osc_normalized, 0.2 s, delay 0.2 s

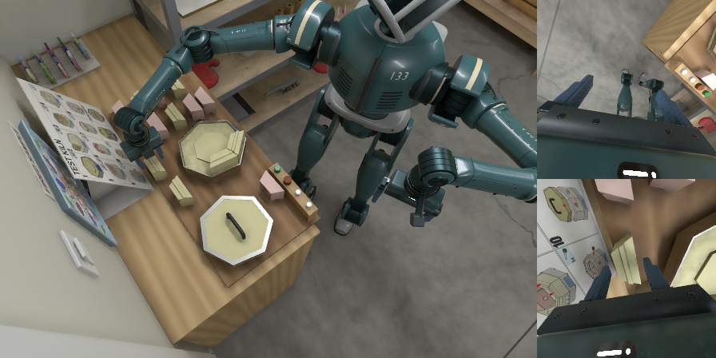R 502 -521 887, 0 0 -100, -91 42 0, 56. L 380 201 1075, 0 0 -100, 0 -100 0, 110. Base. Camera 831 69 1872, -41 -21 -89, -48 88 2

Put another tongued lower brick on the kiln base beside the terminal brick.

[-0.001, 0.001, -0.058, -0.005, -0.017, 0.000, -0.03, 0.000, 0.000, 0.000, 0.000, 0.000, 0.000, -1.00, 0.000, 0.000, 0.000]
